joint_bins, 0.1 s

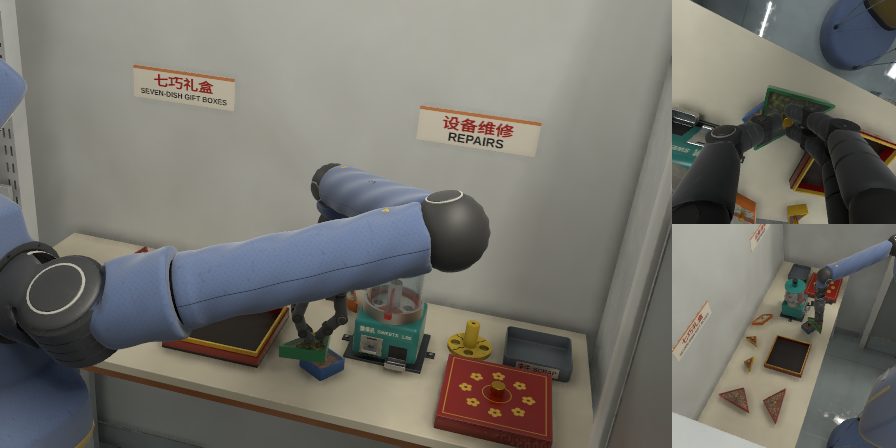R joints 122 59 -124 118 -74 15 27, 637 -376 130, -5 9 -100, -49 86 10, 2, tips 0 -13 177, 15 10 177, -15 13 178. Torso joints 646. Base. Camera -620 -935 1012, 84 36 -41, 42 -90 8

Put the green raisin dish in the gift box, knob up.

126 116 129 123 130 131 103 0 128 128 128 128 128 128 128 128 128 128 128 128 128
